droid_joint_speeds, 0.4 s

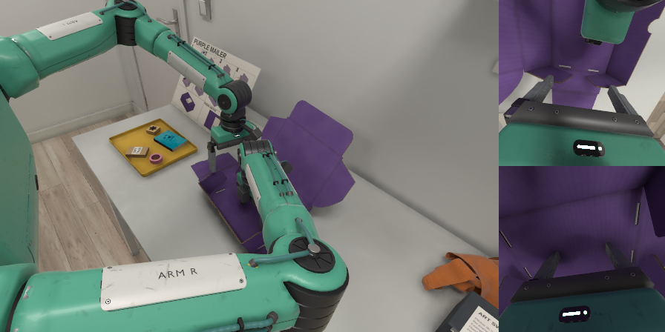R joints 76 14 -97 85 77 -78 69, 574 8 15, 0 0 -100, 7 -100 0, 92. L joints 96 33 -112 98 96 -72 -24, 571 145 101, -7 -1 -100, -100 -7 7, 109. Torso joints 641. Base. Camera 294 -460 660, 37 66 -65, 88 -47 2

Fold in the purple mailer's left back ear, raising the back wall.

[0.00, 0.00, 0.00, 0.00, 0.00, 0.00, 0.00, 0.16, -0.01, 0.01, -0.01, 0.03, -0.05, 0.03, 0.03, 0.00, 0.000, 0.000, 0.000, 0.000]
